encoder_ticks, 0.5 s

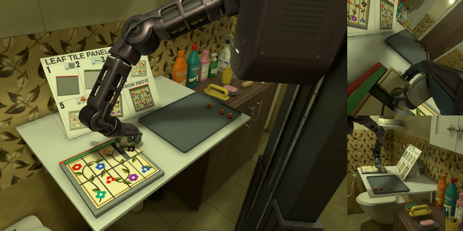R joints 68 3 -136 54 -74 81 7, 397 -119 31, -6 -6 -100, -69 -72 9, 45, tips 13 9 104, 19 67 105, 5 67 105, -9 36 47, -18 35 43. Torso joints 928. Base. Camera 229 502 577, 3 -83 -55, -100 -7 5
2821,2077,496,2664,1209,2971,2129,45,13,9,104,19,67,105,5,67,105,-9,36,47,-18,35,43,928,0,0,2048

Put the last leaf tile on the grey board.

2818,2081,496,2659,1206,2966,2125,52,13,5,104,19,71,105,5,71,105,-9,35,47,-18,35,43,928,0,0,2048
